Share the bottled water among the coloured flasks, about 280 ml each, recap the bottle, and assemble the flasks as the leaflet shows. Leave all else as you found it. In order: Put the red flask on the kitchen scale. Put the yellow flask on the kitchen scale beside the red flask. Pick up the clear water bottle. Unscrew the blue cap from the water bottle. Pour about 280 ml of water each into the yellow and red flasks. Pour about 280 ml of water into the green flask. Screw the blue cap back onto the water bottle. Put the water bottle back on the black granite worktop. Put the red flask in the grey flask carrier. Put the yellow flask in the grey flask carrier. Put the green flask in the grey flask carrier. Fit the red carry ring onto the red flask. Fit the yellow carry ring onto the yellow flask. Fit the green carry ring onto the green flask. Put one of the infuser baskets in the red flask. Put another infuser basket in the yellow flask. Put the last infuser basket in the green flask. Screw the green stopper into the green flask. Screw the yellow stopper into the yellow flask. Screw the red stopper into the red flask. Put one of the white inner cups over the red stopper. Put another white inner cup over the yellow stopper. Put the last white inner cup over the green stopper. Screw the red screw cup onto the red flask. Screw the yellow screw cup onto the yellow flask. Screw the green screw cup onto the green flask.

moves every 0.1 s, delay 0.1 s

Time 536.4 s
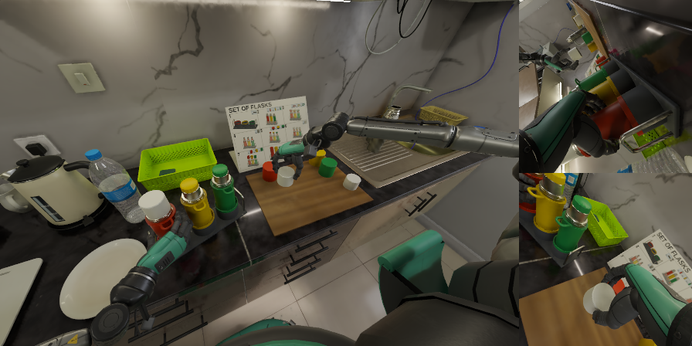C542 R520597357500600501418500557050t515513624i524578625m507579625r490541557l479540552e608533298 L437613316450517585414499450061t515492624i520416625m504415626r487415622l472416609e380562218 E477540

R461477466r500502499l500501499 Lt501471495i500515498m500508498
R461477466
R462477467 Ll500501500
R461476467e477479518
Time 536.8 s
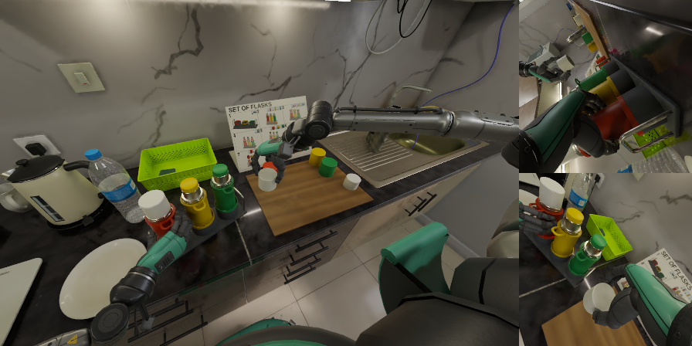C542 R503587343501600500418501557050t515513624i524578625m507579625r490543556l478541551e602528304 L437613316450517585414499450061t515492624i521416625m504415625r487415622l472416609e381562218 E477540

R461476467e474475518
R460476468
R457476473
R454477479 Lt501472496i500514499m500507499l500502500
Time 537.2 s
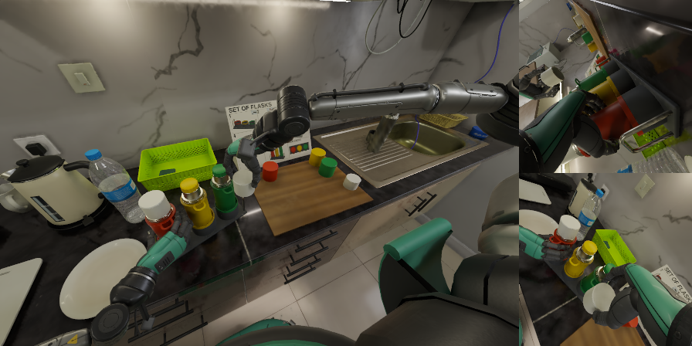C542 R486577329501600500418501557050t515513624i524578625m507579625r490543556l478541551e589517312 L437613316450517585414499450061t515492624i521416625m504415625r487415622l472416609e381562218 E477540

R451479492e452476516
R450482505
R451487515
R455493520
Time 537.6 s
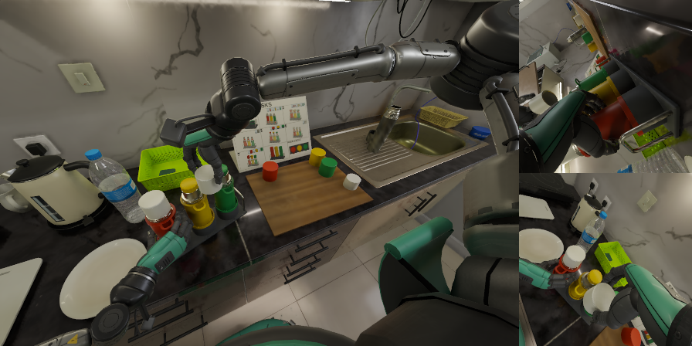C542 R465568327501600499418501557050t515513624i524578625m507579625r490543556l478541551e568509318 L437613316450517585414499450061t515492624i521416625m504415625r487415622l472416609e381562218 E477540

R469504517
R484512510
R496510504
R500504501
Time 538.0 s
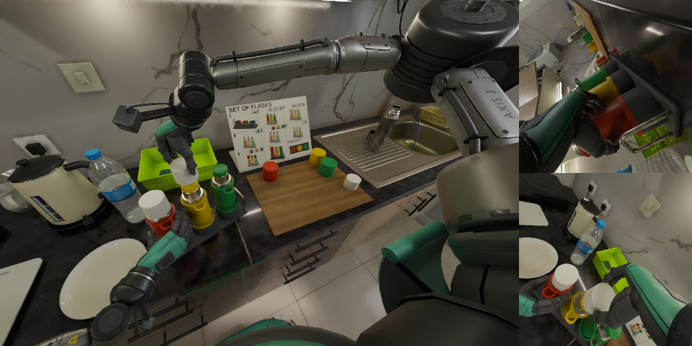C542 R454571333501600499418501557050t515513624i524578625m507579625r490543556l478541551e559511320 L437613316450517585414499450061t515492624i521416625m504415625r487415622l472416609e381562218 E477540

hold
hold
hold
hold
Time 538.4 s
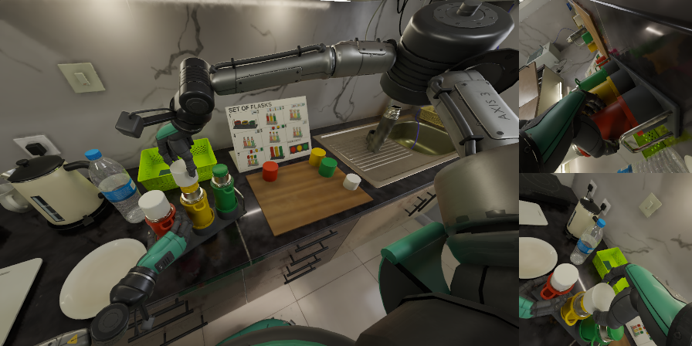C542 R454571333500600500418501557050t515513624i524578625m507579625r490543556l478541551e559511320 L437613316450517585414499450061t515492624i521416625m504415625r487415622l472416609e381562218 E477540

hold
hold
hold
hold
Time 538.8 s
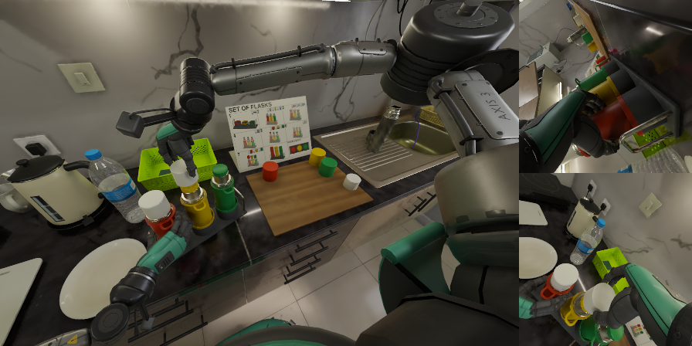C542 R454571333500600500418501557050t515513624i524578625m507579625r490543556l478541551e559511320 L437613316450517585414499450061t515492624i521416625m504415625r487415622l472416609e381562218 E477540

hold
hold
Ll500503501
hold
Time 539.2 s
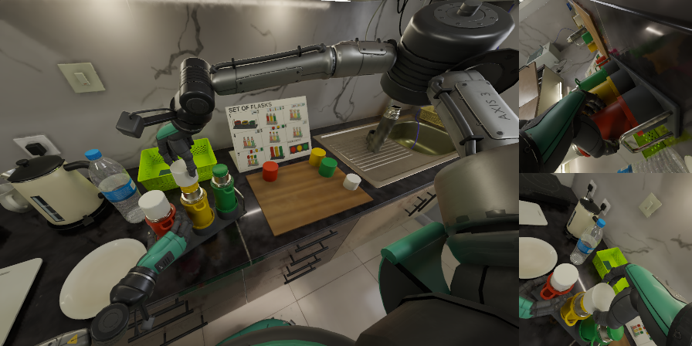C542 R454571333500600500418501557050t515513624i524578625m507579625r490543556l478541551e559511320 L437613316450517585414499450061t515492624i521416625m504415625r487415622l472416609e381562218 E477540

hold
Li499514499l500501500
hold
hold
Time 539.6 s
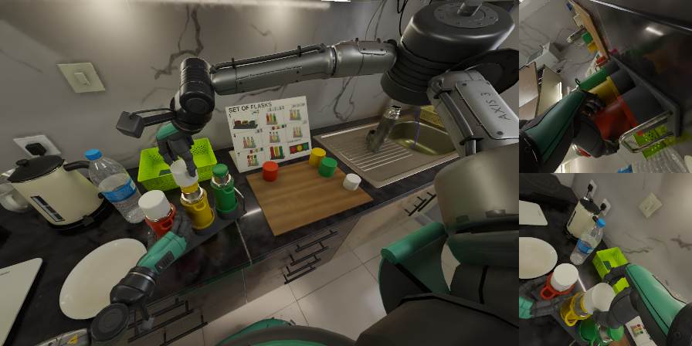C542 R454571333500600500418501557050t515513624i524578625m507579625r490543556l478541551e559511320 L437613316450517585414499450061t515492624i521416625m504415625r487415622l472416609e381562218 E477540

hold
hold
hold
hold
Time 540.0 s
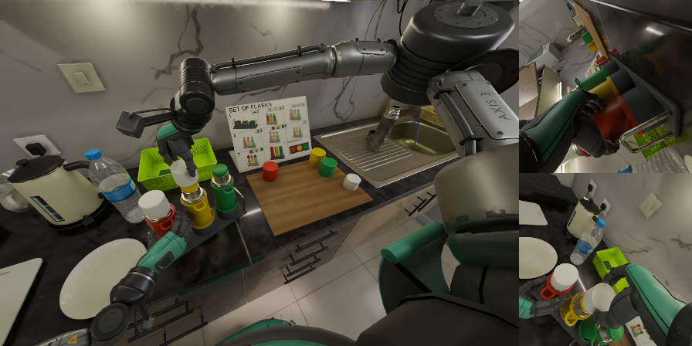C542 R454571333500600500418501557050t515513624i524578625m507579625r490543556l478541551e559511320 L437613316450517585414499450061t515492624i521416625m504415625r487415622l472416609e381562218 E477540

hold
R501504500e500500500
R501510499500500501500e500500500
R500512499
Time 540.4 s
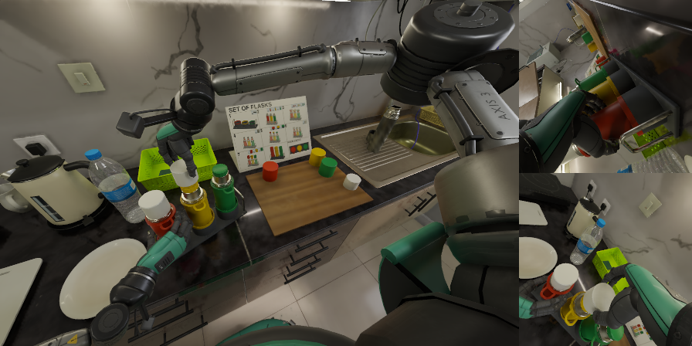C542 R454572333500600500418500557050t515513624i524578625m507579625r490543556l478541551e559511320 L437613316450517585414499450061t515492624i521416625m504415625r487415622l472416609e381562218 E477540

R500512500
R500516500
R500521499
R500521499
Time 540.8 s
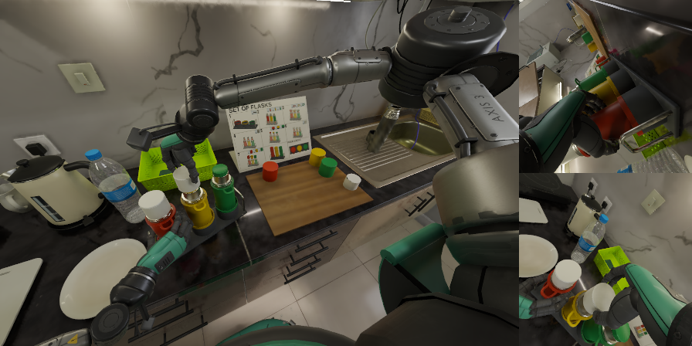C542 R454579333500600500418500557050t515513624i524578625m507579625r490543556l478541551e558514322 L437613316450517585414499450061t515492624i521416625m504415625r487415622l472416609e381562218 E477540

R500517500
R500509500
hold
hold
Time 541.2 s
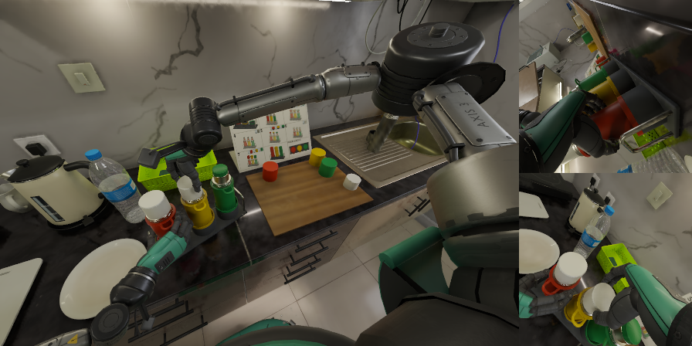C542 R454585333500600499418500557050t515513624i524578625m507579625r490543556l478541551e557516322 L437613316450517585414499450061t515492624i521416625m504415625r487415622l472416609e381562218 E477540

R501500500
hold
hold
hold
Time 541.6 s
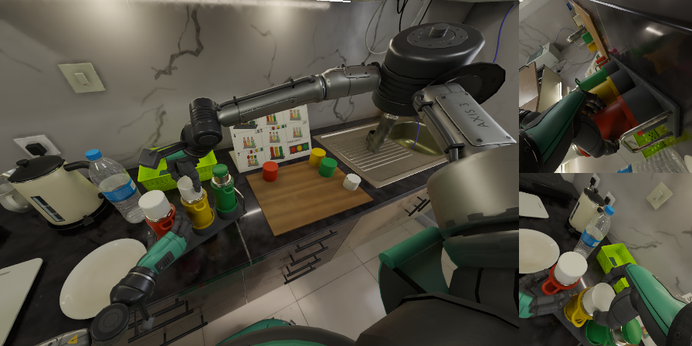C542 R454585333500600499418500557050t515513624i524578625m507579625r490543556l478541551e558516322 L437613316450517585414499450061t515492624i521416625m504415625r487415622l472416609e381562218 E477540

hold
hold
R500499500t500511499i499494500m500496500l500501500
Rt500504500i500498500m500498500
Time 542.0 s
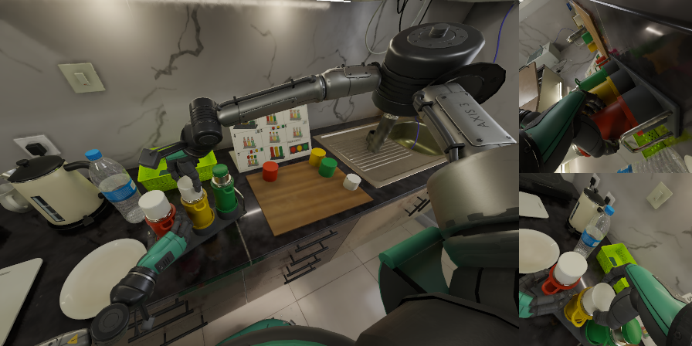C542 R454585333500600499418500557050t515513624i524578625m507579625r490543556l478541551e558516322 L437613316450517585414499450061t515492624i521416625m504415625r487415622l472416609e381562218 E477540

Rt500499500i500501500m500501500l500499500
Rl500499500
Rt500498500i500502500m500502500
R500498500t500498500i500502500m500502500
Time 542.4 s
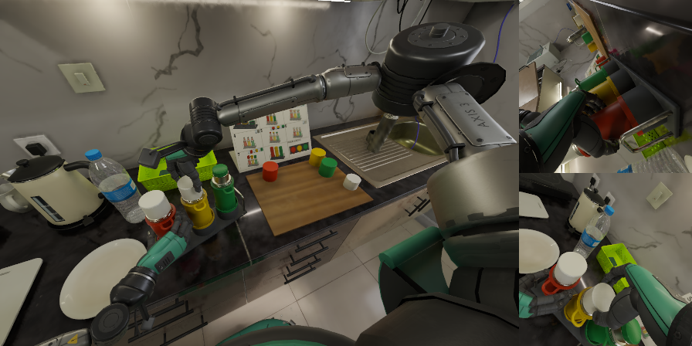C542 R454585333500600500418500557054t515511624i524580625m507580625r490543556l478541551e558516322 L437613316450517585414499450061t515492624i521416625m504415625r487415622l472416609e381562218 E477540

R502491501499500500500t500496500i500505500m500505500
R507483504498500501500t500491500i500510500m500510500r500499502l501499503
R521481512496499502500t500490500i500512500m500512500r500498506e526497495 Lt500471495i500515499l501502500
R536484521493498502500r500498504l501499506e541504493
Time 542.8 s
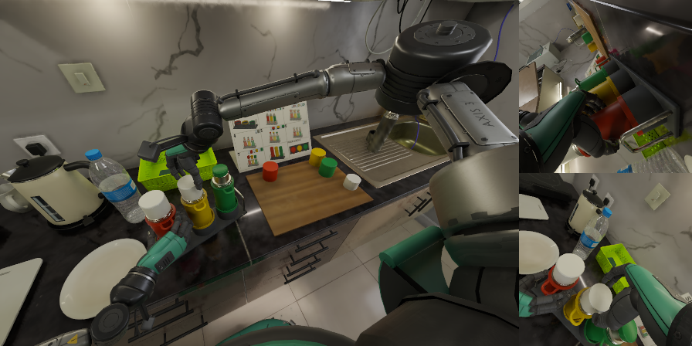C542 R456580334499600497418500557067t515505625i524587626m507587626r490543557l478540552e563515321 L437613316450517585414499450061t515491624i520416625m504415625r487415622l472416609e381562218 E477540

R546490526491498503500r500498507e547512491
R548495527491498504500e546517489
R545499525493499503500r500499505l500500502e540517488 Ll500503501
R541501522494500502500l500500502e532514488
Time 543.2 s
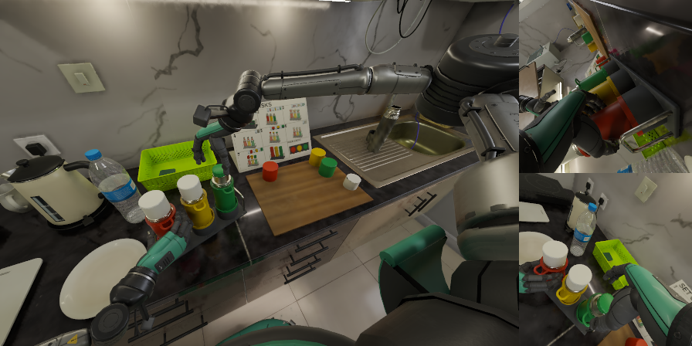C542 R475576345494599486416503555079t515500624i524594626m507594625r491540564l479539557e582521317 L437613316450517585414499450061t515492624i521416625m504415625r487415622l473416609e380562218 E477540

R541502521495500502500
R543504522496500502500 Lr501504499l500501500
R546506522496500502500
R547508521496500502500
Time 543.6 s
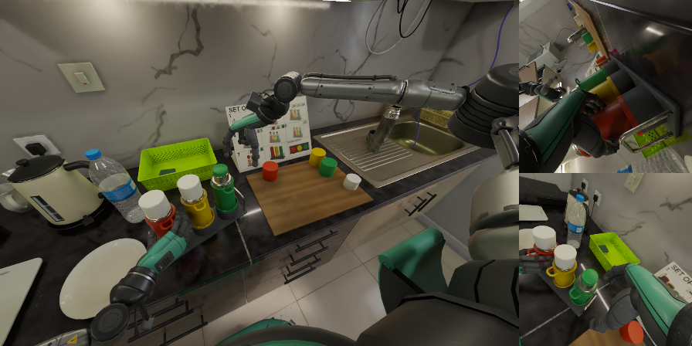C542 R493578354490597479416504555079t515499624i524594626m507594625r491540566l478539559e594527311 L437613316450517585414499450061t515491624i521416625m504415625r488415621l473416609e381562218 E477540

R543508519498501502500
R541509517499501501500e516506486
R543510516499501501500
R547512517499501501500
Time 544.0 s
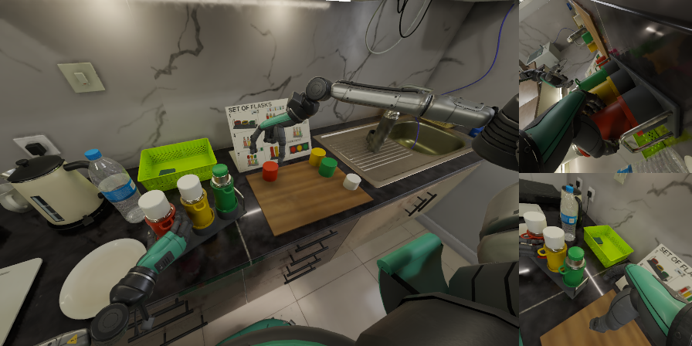C542 R511581362488596476417503555079t515499624i524594626m507594625r491540566l478539559e602531305 L437613316450517585414499450061t515491624i521416625m504415625r488415621l473416609e381562218 E477540

R548514516
R545513514500501500500
R543513512501502500500
R544513512502502500500
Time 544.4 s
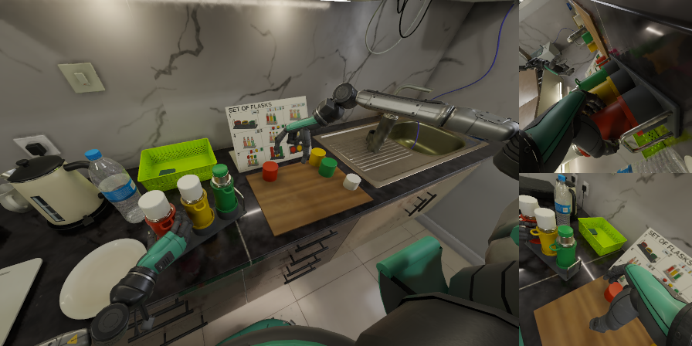C542 R531587368486596476418503557079t515499624i524594626m507594625r491540566l478539559e608535299 L437613316450517585414499450061t515491624i521416625m504415625r488415621l473416609e380562218 E477540

R547514513503501499500 Lt501472496l500502500
R549516512503501499500
R547515510503501499500
R544513509503501498500
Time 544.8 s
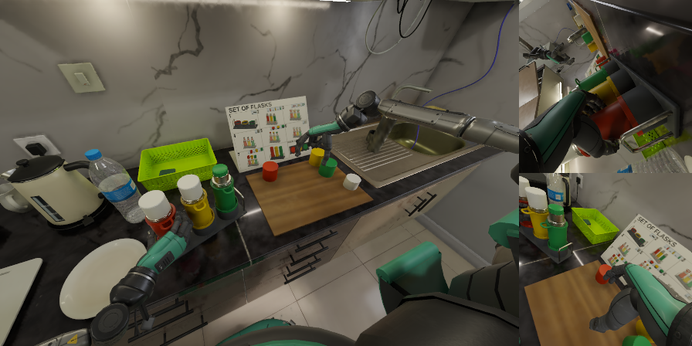C542 R552594373486597480419501559079t515499624i524594626m507594625r491540566l478539559e611537294 L437613316450517585414499450061t515491624i521416625m504415625r488415621l473416609e381562218 E477540

R543513509504500497500 Lr500504500l500503501
R545514509505500497500
R549515508506500496500
R551514508506500496500
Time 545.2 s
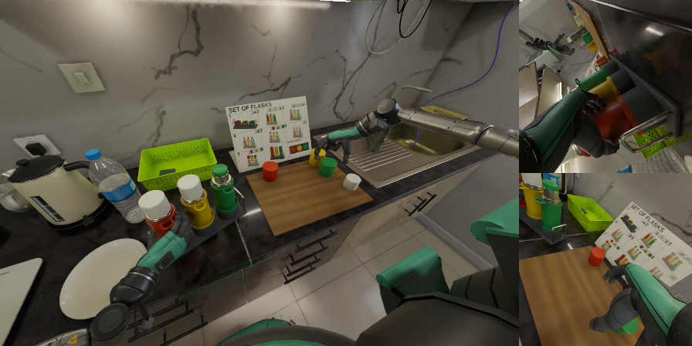C542 R571600378490598486419500559079t515499624i524594626m507594625r491540566l478539559e613538291 L437613316450517585414499450061t515491624i521416625m504415625r488415621l472416609e381562218 E477540

R551514508507499495500 Lt501471496l500501500
R550515508507499494500
R545522507507499495500
R536528506506499496500
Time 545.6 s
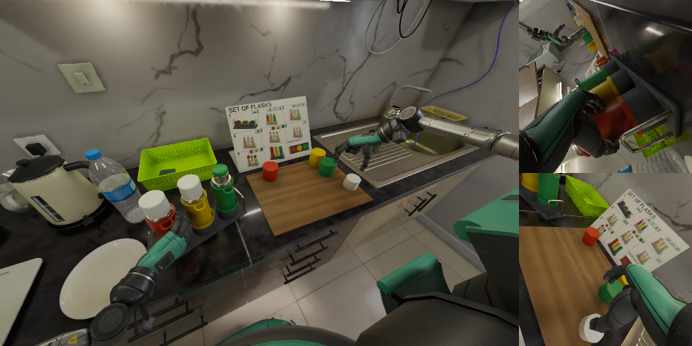C542 R593606381497600496419500558079t515499624i524594626m507594625r491540566l478539559e613539292 L437613316450517585414499450061t515491624i521416625m504415625r488415621l473416609e381562218 E477540

R522528504504499497500 Lt501470495m500508500l500502500
R509523501e495501508
R501513500 Lt501469494i500516498m500508499r500505500
hold
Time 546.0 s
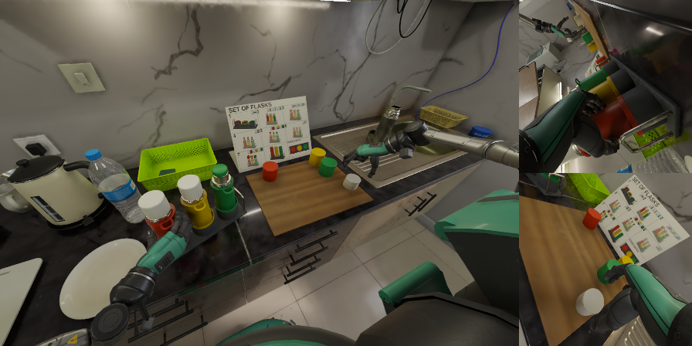C542 R601618383500600500418500557079t515499624i524594626m507594625r491540566l478539559e611541295 L437614316450517585414499450061t515491624i521416625m504415626r488415621l473416609e381562218 E477540

Lt501470495i500516499l500503501
hold
Lt501472496i500514499m500507499r500504500
Lt501473496l500501500
